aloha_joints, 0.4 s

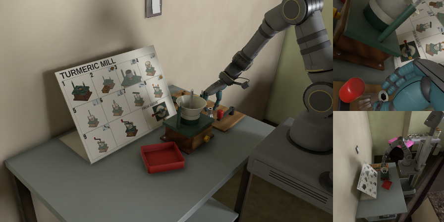R joints 1 24 -17 122 71 44 -126, 441 -11 59, 0 0 -100, 61 79 0, 21, tips 12 23 105, 17 58 106, 4 57 106. Torso joints 537. Base. Camera -87 907 640, 55 -67 -50, -76 -65 5
[0.016, 0.424, -0.304, 2.133, 1.233, 0.766, -2.198, 0.26, 0.012, 0.023, 0.105, 0.017, 0.058, 0.106, 0.004, 0.057, 0.106, 0.537, 0.000, 0.000, 0.000]

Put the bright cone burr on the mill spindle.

[0.021, 0.436, -0.298, 2.135, 1.250, 0.760, -2.217, 0.00, 0.012, 0.028, 0.105, 0.017, 0.049, 0.105, 0.004, 0.049, 0.105, 0.537, 0.000, 0.000, 0.000]
